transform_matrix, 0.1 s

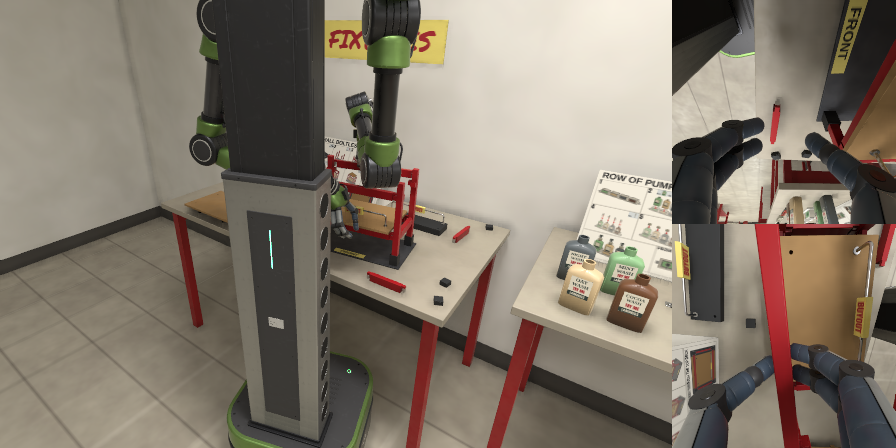R 422 -101 1024, -8 -7 -99, -99 12 7, 10, tips 0 -14 145, 12 12 146, -12 13 145. L 130 -128 899, -5 -42 -91, 96 -27 7, 40, tips 0 29 146, 12 -27 146, -12 -28 147. Base. Camera -970 -418 1477, 86 27 -44, 30 -95 1
right matrix: -0.116 -0.990 -0.079 0.422 -0.990 0.122 -0.067 -0.101 0.076 0.070 -0.995 1.024; gripper: 0.010; thumb: 0.000 -0.014 0.145; index: 0.012 0.012 0.146; middle: -0.012 0.013 0.145
left matrix: 0.270 0.961 -0.052 0.130 0.868 -0.266 -0.418 -0.128 -0.416 0.068 -0.907 0.899; gripper: 0.040; thumb: 0.000 0.029 0.146; index: 0.012 -0.027 0.146; middle: -0.012 -0.028 0.147
base: 0.000 0.000 0.000

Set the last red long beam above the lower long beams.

right matrix: -0.112 -0.991 -0.079 0.421 -0.991 0.117 -0.067 -0.094 0.075 0.071 -0.995 1.025; gripper: 0.000; thumb: 0.000 0.009 0.134; index: 0.012 -0.011 0.133; middle: -0.012 -0.008 0.135
left matrix: 0.270 0.961 -0.052 0.130 0.868 -0.266 -0.419 -0.128 -0.416 0.068 -0.907 0.899
